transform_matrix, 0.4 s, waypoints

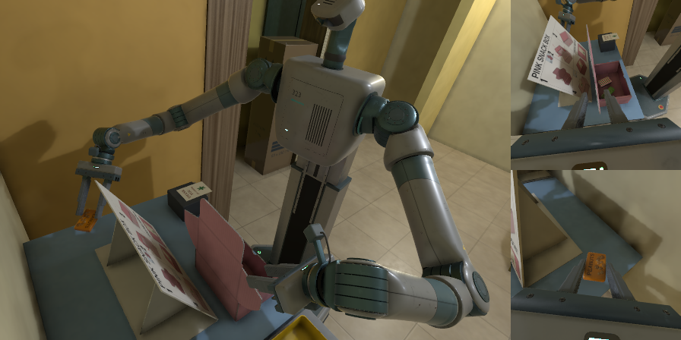R 676 -415 881, 55 39 -74, 57 -82 0, 51. L 570 201 1062, -13 -70 -71, -98 18 0, 40. Base. Camera 928 395 1595, -68 -48 -55, -64 75 13
right matrix: 0.611 0.572 0.547 0.676 0.422 -0.820 0.385 -0.415 0.669 -0.005 -0.743 0.881; gripper: 0.051
left matrix: -0.123 -0.984 -0.129 0.570 -0.695 0.178 -0.696 0.201 0.708 0.004 -0.706 1.062; gripper: 0.040
base: 0.000 0.000 0.000

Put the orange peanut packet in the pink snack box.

right matrix: 0.611 0.572 0.548 0.675 0.422 -0.820 0.385 -0.415 0.670 -0.004 -0.743 0.882; gripper: 0.041
left matrix: -0.098 -0.990 -0.099 0.589 -0.698 0.139 -0.703 0.207 0.710 0.000 -0.705 1.063
base: -0.023 0.013 -0.029
